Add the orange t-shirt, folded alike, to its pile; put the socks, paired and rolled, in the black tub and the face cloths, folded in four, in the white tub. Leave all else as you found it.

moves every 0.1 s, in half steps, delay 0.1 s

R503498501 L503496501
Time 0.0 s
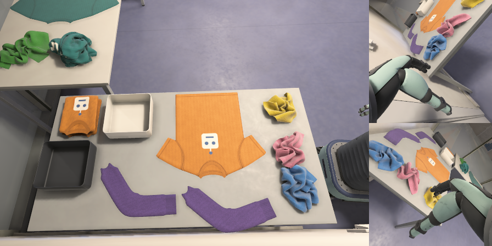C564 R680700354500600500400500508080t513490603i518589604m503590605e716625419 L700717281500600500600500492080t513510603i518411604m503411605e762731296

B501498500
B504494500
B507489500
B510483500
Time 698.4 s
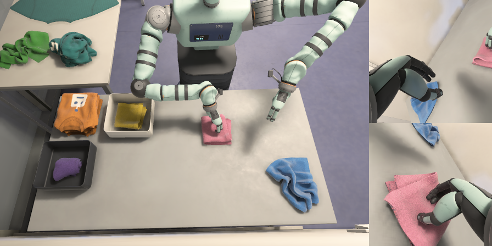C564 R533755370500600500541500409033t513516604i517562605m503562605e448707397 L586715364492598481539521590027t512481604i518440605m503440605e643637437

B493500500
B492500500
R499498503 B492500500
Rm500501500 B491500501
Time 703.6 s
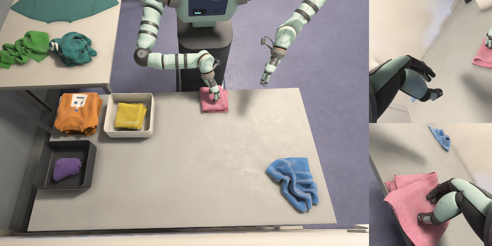C564 R532755413500600500541500409033t513517605i518562605m503562605e448707440 L586715407492598481539521590027t512481604i518440605m503440605e642637481

B496500501
Rt500499500i499500501
Rt500498501 B498500499
Rt500503500i500498500m500498500
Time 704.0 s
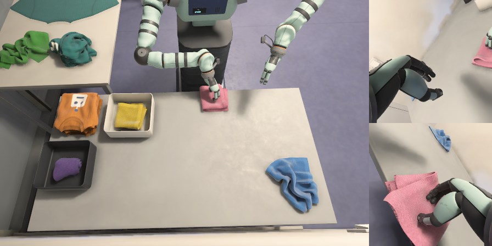C564 R533755415500600500541500409034t513516604i518562605m503562605e448707442 L586715409492598481538521590027t512481604i518440605m503440605e642637483

Rt501509499i500495499m500496499 B493500500
Ri500494499 B485500501
Rt501505499i500496499 B484500501
Rt500501500 B491501500
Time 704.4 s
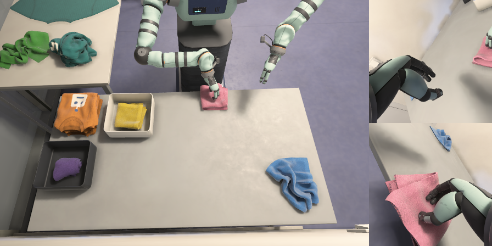C564 R532755419500600500542500409024t513523603i517559605m503560604e448707447 L586716413492598481538520590027t512481604i518440605m503440605e643637488

Rt500499501
Rt500498501i500501501m500499501
hold
hold
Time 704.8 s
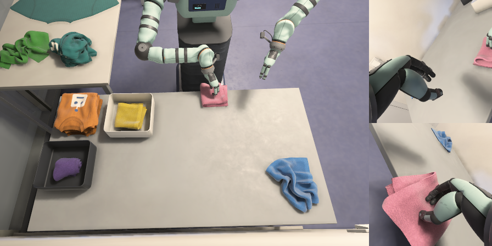C564 R533755420500600500541500409024t513521604i518557605m503558605e448708447 L586716414492598481538520590027t512481604i518440605m503440605e642637488

Ri500501500
Rm500499500
hold
Rm500499500
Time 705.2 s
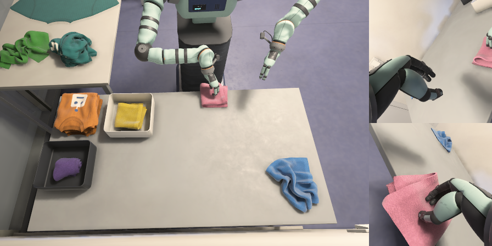C564 R533754421500600500541500409025t513521604i517558605m503558605e448707447 L586715415492598481538521590027t512481604i518440605m503440605e643637489

hold
R498494501
R498484504497502499500t499499500i500502500m500501500
R498476504496502498500t499498500i500503500m500503500
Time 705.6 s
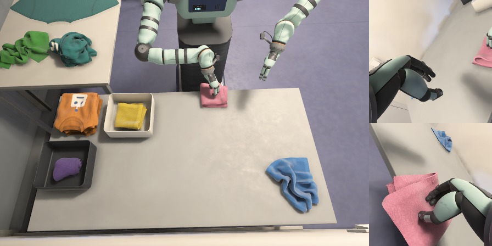C564 R533754420500600500541500409024t513521604i517558605m503557605e448707447 L586715415492598481538521590027t512481604i518440605m503440605e643637489

R498474504495502496500t499494500i500506500m500507500
R499474505494504497500t500497500i500503500m500504500
R500478507494504497500t500494500i500505500m500505500
R501484509494504497500t500497500i500502500m500502500
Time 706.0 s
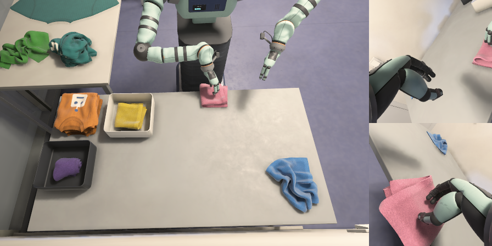C564 R533749421502600495539495408033t512517604i518562605m503563605e447706447 L586715415492598481538521590027t512481604i518440605m503440605e643637489

R498490513488506495500t500495500i500504500m500504500
R498494517481506495500t500498500m500502500
R499494522478508494500t500496500i500504500m500504500
R502496527477508492500t500498500i500502500m500502500
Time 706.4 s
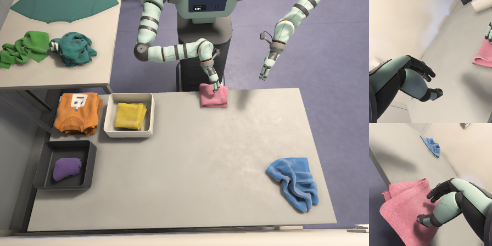C564 R533748423505599484535484408041t512513604i518566605m503566605e447710449 L586715415492598481538521590027t512481604i518440605m503440605e643637489

R502496531477508492500t500495500i500504500m500505500
R503496533477508492500t500498500i500502500m500502500
R502498531477508492500t500495500i500505500m500505500e512534516
R501498530477508492500t501498500i500502500m500501500e512532516
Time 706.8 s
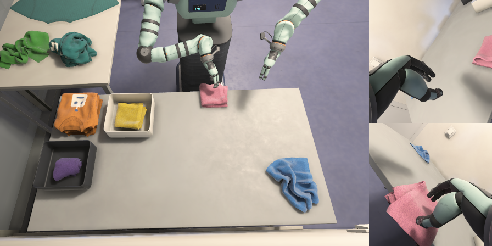C564 R534747429509594467527466410048t512509604i518570605m503570605e449718453 L586715415492598481538521590027t512481604i518440605m503440605e643637489

R502498527477508492500t501495500i500505500m500504500e511532519
R499500522477508492500t500498500i500501500m500501500e511530519
R498502517478508494500t500496500i500503500m500504500e507524517
R498506513477506497500t500498500m500502500
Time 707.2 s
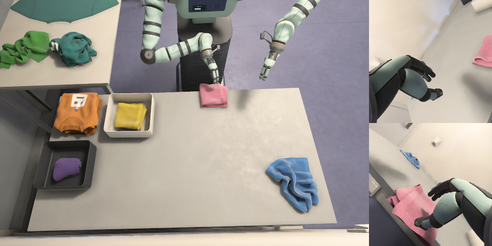C564 R534747433512586451520450416055t513505604i518573605m503573605e452725457 L586715415492598481538521590027t512481604i518440605m503440605e643637489

R497512511477506497500t500497500i500503500m500503500
R497518511479506496500
R497520511479504496500t500498500i500502500m500502500
R496522509479504496500
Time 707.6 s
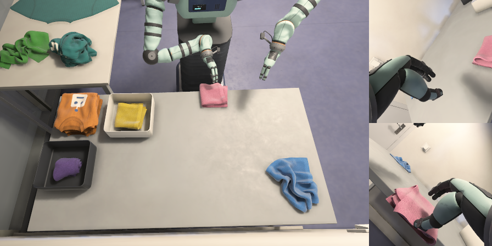C564 R534750435512577437515436425061t513503604i518576605m503576605e453730461 L586715415492598481538521590027t512481604i518440605m503440605e643637488

R495524507479506496500t500498500i500502500m500502500
R495524507477506497500
R497520506477504497500t500498500i500502500m500502500e511514512
R498518504479504496500e512512509
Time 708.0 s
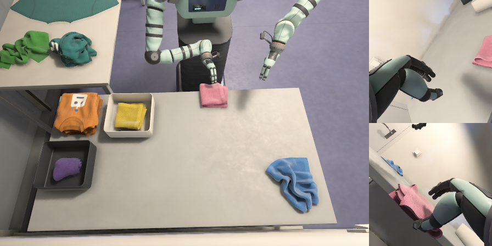C564 R533755436511565424510424436064t513501604i518578605m503578605e455734464 L586715415492598481538521590027t512481604i518440605m503440605e643637488

R498516501484504496500e512510509
R498514497487504498500
R497514490488504500500
R497512486487502498500
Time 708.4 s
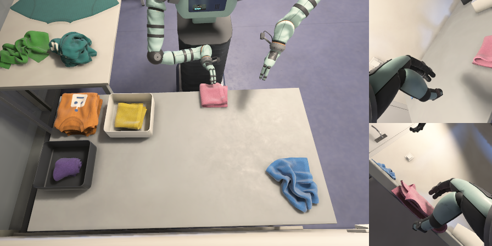C564 R533759435510555417507416446066t513500604i518579605m503579605e457736466 L586715415492598481538521590027t512481604i518440605m503440605e643637488

R497508483487502498500
R499506482490504499500t500501500i500499500m500499500
R500502484490502499500
R498500485490500499500t500502500i500498500m500498500
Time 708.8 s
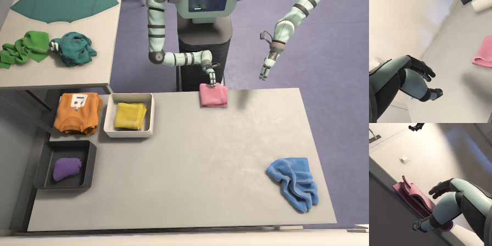C564 R533761431508547412504412453065t513500604i518578605m503578605e459736467 L586715415492598481538521590027t512481604i518440605m503440605e643637488

R498498485490500499500
R498498485492500498500t500502500i500498500m500498500
R498498485492500498500
R498498485493500500500
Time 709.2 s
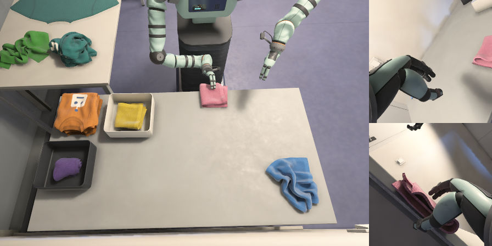C564 R533761427509540409503408460062t513502604i518577605m503576605e460736466 L586715415492598481538521590027t512481604i518440605m503440605e643637488

R499498491496500500500
hold
hold
R497492502t500503500i500497500m500497500
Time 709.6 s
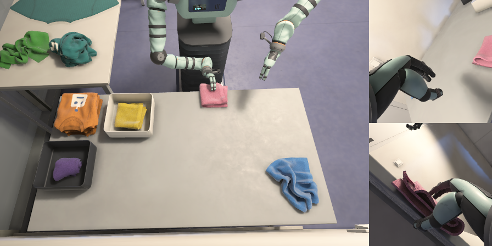C564 R533761425509538408503407462061t513502604i518576605m503576605e461736466 L586715415492598481538521590027t512481604i518440605m503440605e643637488

R498488504t500505501i500496501m500499500
R498486504503500501500t500503500i500497500m500498500
R499486503t500505500i500495500m500495500
R499484503502500499500
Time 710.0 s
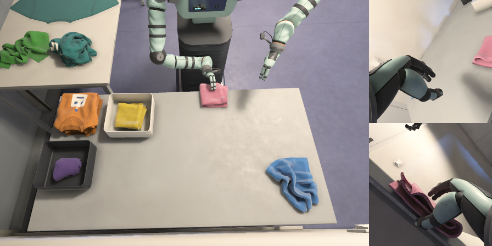C564 R533759426509539408504408461054t513506605i518573605m503574605e460735465 L586715415492598481538521590027t512481604i518440605m503440605e643637488

R498484501502500499500t500504500i500495500m500495500
R498486501t500505500i500496500m500495500
R498486501503500501500m500498500
R498486501t500510499i500494499m500497499
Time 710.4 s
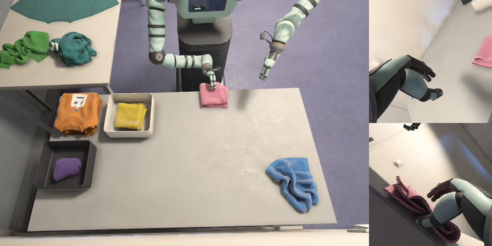C564 R533757426509540409504409460044t513511604i518567605m503568605e459734464 L586715415492598481538521590027t512481604i518440605m503440605e643637488

R498484501503500501500t500503500i500498500m500497500
R497484502t500503500i500497500
R498484504502500499500t500499500i500500501
R499488503502500499500t500502500i500498500
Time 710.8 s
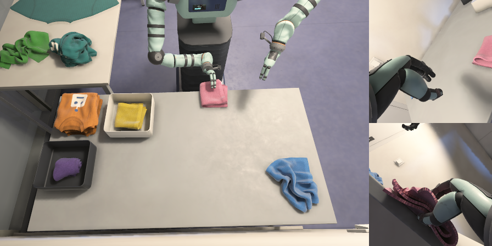C564 R533754426509542410504409458036t513516604i518564605m503565605e458733463 L586715415492598481538521590027t512481604i518440605m503440605e643637488

R498490501503500501500t500499500i500499500
R499492498503500501500m500499500
R500494496t499500500
R498496492502500499500m500499500
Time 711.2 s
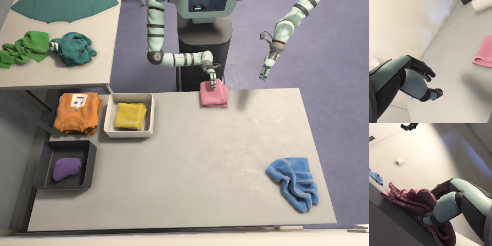C564 R533753425509544411504410456035t513515604i518563605m503564605e458733463 L586715415492598481538521590027t512481604i518440605m503440605e643637488

R499496489503500501500t499500500
R499496489503500501500t500504500i500497500m500498500
R499496489t500501500i500499500
R499498491502500499500t501505500i500497500e503490489
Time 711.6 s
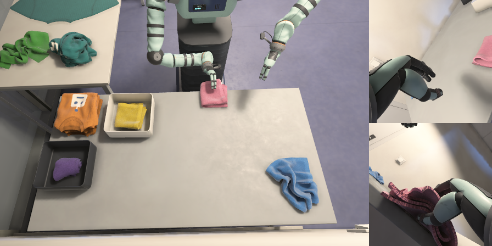C564 R533752423509546412505411454033t512517604i518561605m503563605e457731461 L586715415492598481538521590027t512481604i518440605m503440605e643637488

R499498494t500502500i500499500m500498500
R497498499503500501500t501504500i500497500
Rt500501500i500498500m500498500
R498500504t500502500
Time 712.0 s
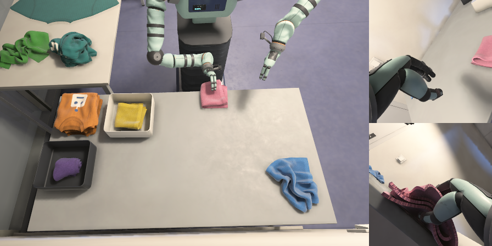C564 R533753422508547412505412453027t513520604i518559605m503561605e457730460 L586715415492598481538521590027t512481604i518440605m503440605e643637488

R498502504t500508498i500495499m500497499
R500502504t500503500i500497500m500496500
R500502504t500504499m500498499
R498502504t500498501m500499501
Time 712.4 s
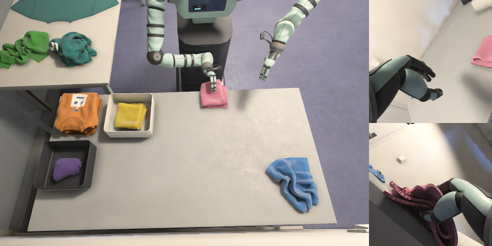C564 R533754422508547412505412453020t513524604i518555605m503557605e458731461 L586715415492598481538521590027t512481604i518440605m503440605e643637488

R498500504t500499500
Rt501506499i500495499m500497500
Rt501515496i500490497m500494498
R497498502t502518494i500488496m500493497
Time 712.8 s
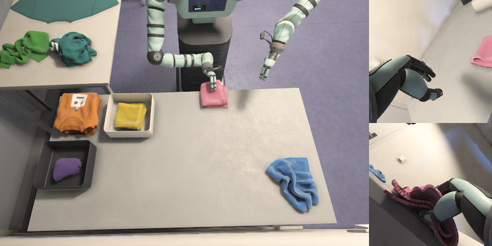C564 R533754422508547412505412453016t513526604i518553605m503556605e458731461 L586715415492598481538521590027t512481604i518440605m503440605e643637488

R498500504m500494498
Rt501512496i499491497
hold
Rt501512496m500496499
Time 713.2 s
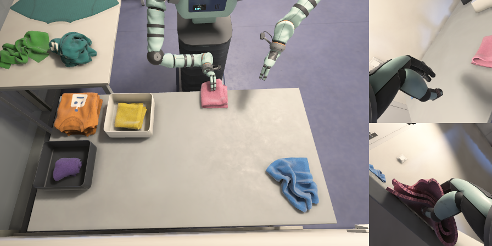C564 R533755423508547412505412453007t514531603i517551604m503552604e458732461 L586715415492598481538521590027t512481604i518440605m503440605e643637488

Rt501513496i500490497
Rt501513495
Rm501495498
Rt501514495i500489496
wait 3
R498490501503500501500
R499484498507500500500
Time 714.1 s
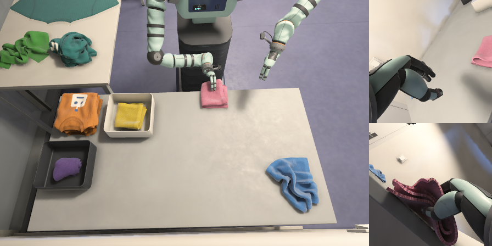C564 R533754423508548413505412452007t514531603i518551605m504551604e457731461 L586715415492598481538521590027t512481604i518440605m503440605e643637488

R498482497509500499500
R498480497509500499500
R500478496507500500500i499489496
R499476494507500500500
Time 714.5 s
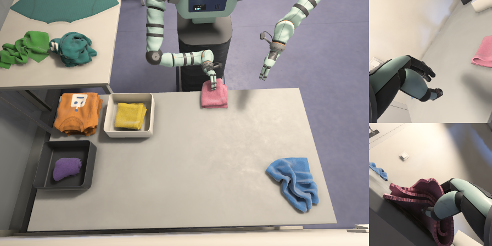C564 R533751422508554416505416446007t514531603i518550605m504551604e456729460 L586715415492598481538521590027t512481604i518440605m503440605e643637488

R498476492508500502500
R499476494510500501500e497482486
R499474494512500500500e497480486
R498472492514500501500e495482487
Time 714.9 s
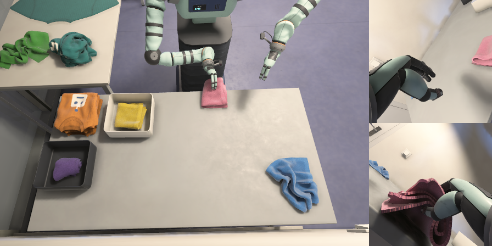C564 R533746420508560421506420440007t514531603i518550604m504551604e455726457 L586715415492598481538521590027t512481604i518440605m503440605e643637488

R497470490514500501500e494482485
R496468489514500501500
R497468486515500503500
R496468484515500503500
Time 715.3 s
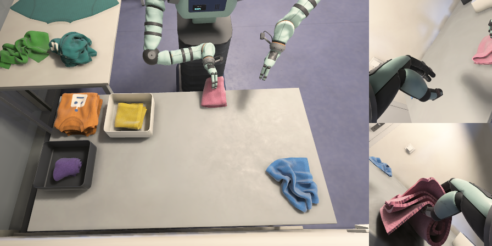C564 R533740417507570429507428431007t514531604i518550604m504551604e454722454 L586715415492598481538521590027t512481604i518440605m503440605e643637489

R496466484516500500500m500495499
R494464485516500500500
R494464485515500503500e497474486
R493464483515500503500t501516494i499489496m500495498e497472483
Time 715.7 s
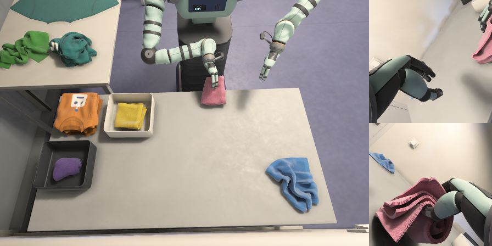C564 R532734413506578438508438422007t514530604i518550604m504550604e453718452 L586715415492598481538521590027t512481604i518440605m503440605e643637489

R493464483514500501500e497476486
R494466485514500501500e498480488
R492464486514500501500e499478489
R489464485514500501500e497478490
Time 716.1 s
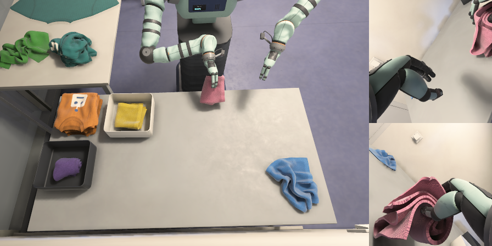C564 R530727410505585447508447416007t514530604i517549604m504550604e452713449 L586715415492598481538521590027t512481604i518440605m503440605e643637489

R486462487514500501500e496478489
R483462487517500502500e494476490
R482462485517500502500e494476490
R480460486514500501500e492474491
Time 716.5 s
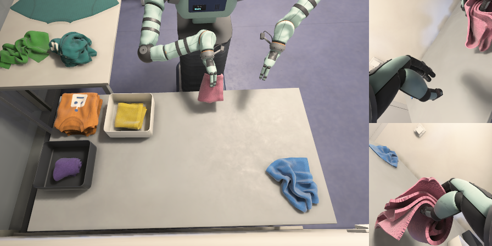C564 R527719407504591458509458410007t514529604i517549604m504549604e451709447 L586715415492598481538521590027t512481604i518440605m503440605e643637489

R479462487514500501500e491474492
R476464486514502501500e491472492
R476466486514502501500
R474470487514500501500
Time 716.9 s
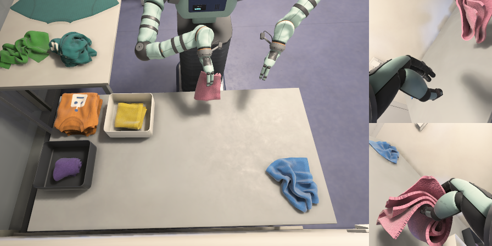C564 R523712403503595469509469405007t514529604i517548604m504549604e449703445 L586715415492598481538521590027t512481604i518440605m503440605e643637489

R471472486510500501500i500490497
R468474488t501518493m500496499
R464476489
R462476490i499490496
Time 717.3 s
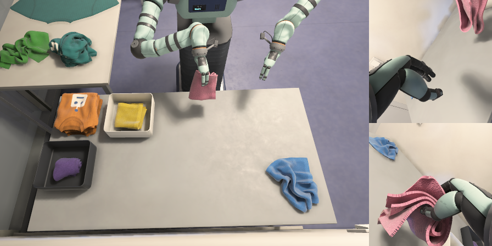C564 R516707400503596473509473404007t514529604i518548604m504549604e444699445 L586715415492598481538521590027t512481604i518440605m503440605e643637489

R459476489503502501500i499489496m500495499
R454476487
R452478488t501519493
R450480489
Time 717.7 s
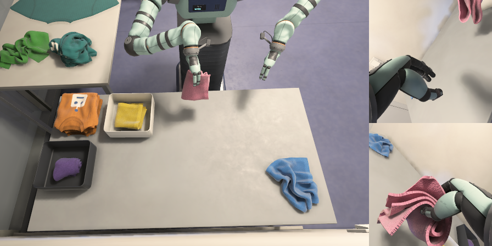C564 R506703397502597474508474404007t514528604i517547604m504548604e437696447 L586715415492598481539521590027t512481604i518440605m503440605e643637489

R449480488
R449482488t501520492i500489496m500495498
R447484489503502501500
R447486489
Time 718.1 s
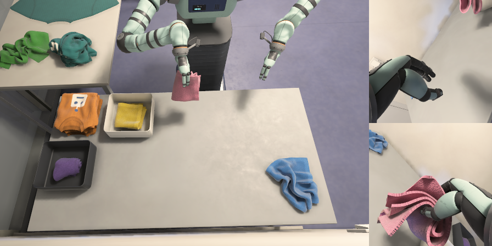C564 R495700394502597475508475404006t514528605i517547605m504548604e429694451 L586715415492598481539521590027t512481604i518440605m503440605e643637489

R449488488
R449490488
R449490488
R449492488
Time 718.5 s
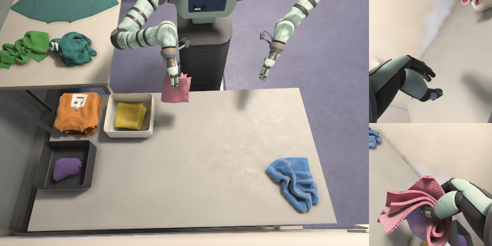C564 R484698391502597475508475403006t514528605i518547605m503548604e422694456 L586715415492598481539521590027t512481604i518440605m503440605e643637489

R448492486498502501500
R448492486
R446492487497502499500
R444494486497502499500
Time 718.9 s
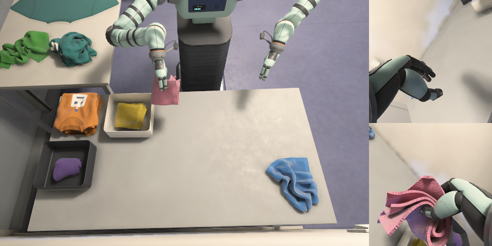C564 R472697388502597474507474404006t514528605i518547605m503548604e416693461 L586715415492598481539521590027t512481604i518440605m503440605e643637489

R444494486
R445494485498502501500
R445494485496502500500
R445492485
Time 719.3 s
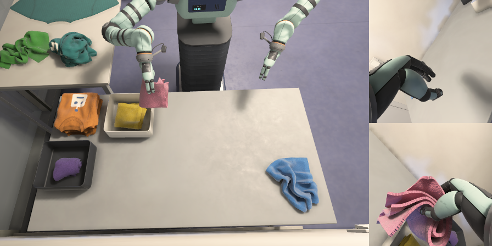C564 R460696384502596472506472404006t514528605i518547605m503548604e411693466 L586715415492598481539521590027t512481604i518440605m503440605e643637489

R446494487498502501500
R449496488498502501500
R452496488
R455496489497502499500
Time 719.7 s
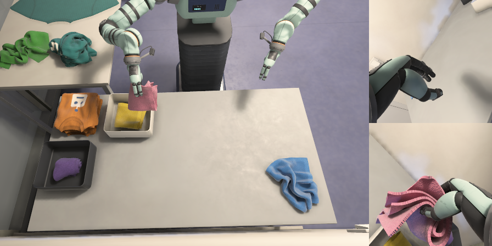C564 R449696380501596471505471404006t514528605i518547605m503548604e407693469 L586715415492598481539521590027t512481604i518440605m503440605e643637489

R459496489496502500500
R462496490e499510505
R463496491497502499500
R466498492497502499500
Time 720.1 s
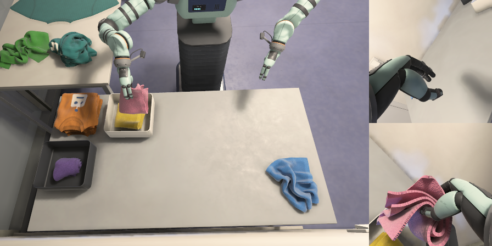C564 R440696377502595469504469405006t514528605i518547605m503548604e406694472 L586715415492598481539521590027t512481604i518440605m503440605e643637489

R468500493496502500500
R471502494
R474502494497500502500
R475504493496500500500
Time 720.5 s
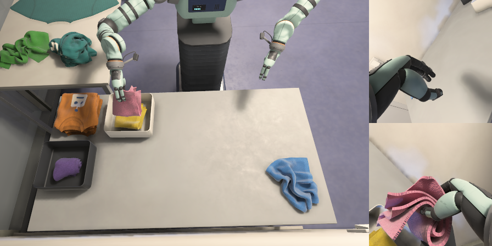C564 R433697375501594466503466406006t514528605i518547605m503548604e405695473 L586715415492598481539521590027t512481604i518440605m503440605e643637489

R476506495496502500500
R479504496
R487500498
hold
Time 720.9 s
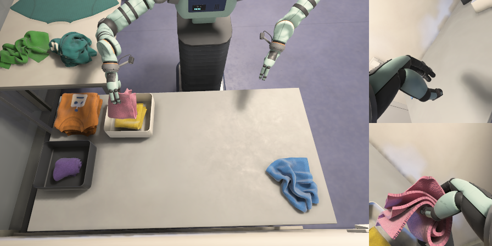C564 R429698374501594465502465406006t514528605i518547605m503548605e404696474 L586715415492598481539521590027t512481604i518440605m503440605e643637489

hold
hold
hold
hold
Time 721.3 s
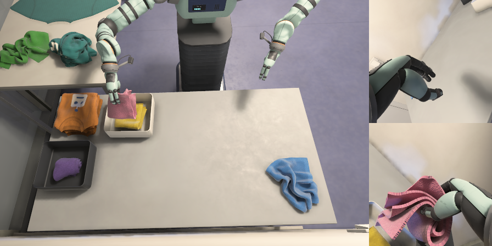C564 R429698374501594465502465406006t514528605i518547605m503548605e404696474 L586715415492598481539521590027t512481604i518440605m503440605e643637489

R504496502
hold
hold
hold
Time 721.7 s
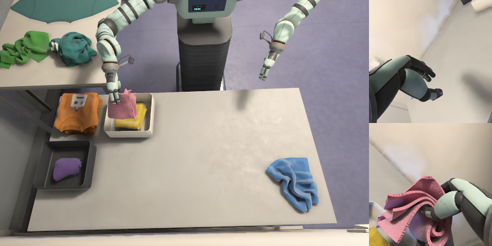C564 R429698374501594465502465406006t514528605i518547605m503548605e405696474 L586715415492598481539521590027t512481604i518440605m503440605e643637489

hold
hold
hold
R501508502497500499500
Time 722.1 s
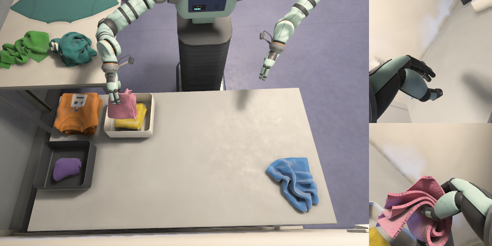C564 R429698374501594465502465406006t514528605i518547605m503548605e405696474 L586715415492598481539521590027t512481604i518440605m503440605e643637489

R498518501
R498522501
R500522500
R500524500498500501500
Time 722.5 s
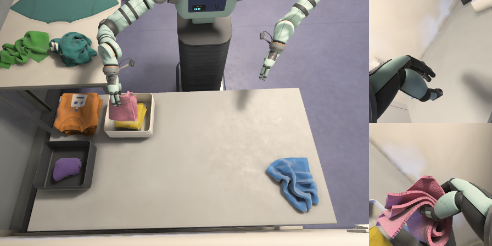C564 R429703373501593464502464407006t514529605i518547605m503548605e405699476 L586715415492598481539521590027t512481604i518440605m503440605e643637489

R501524502
R499522503497500499500
R498522501
R498522501
